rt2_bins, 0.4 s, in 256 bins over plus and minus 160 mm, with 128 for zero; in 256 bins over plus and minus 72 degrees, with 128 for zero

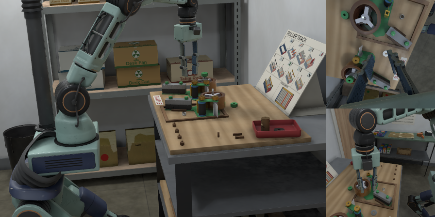R 474 302 162, 1 0 -100, -87 -49 -1, 39. Base. Camera 160 -1558 614, 10 95 -31, 99 -12 -5

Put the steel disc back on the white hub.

0 105 148 67 128 128 128 182 128 128 128
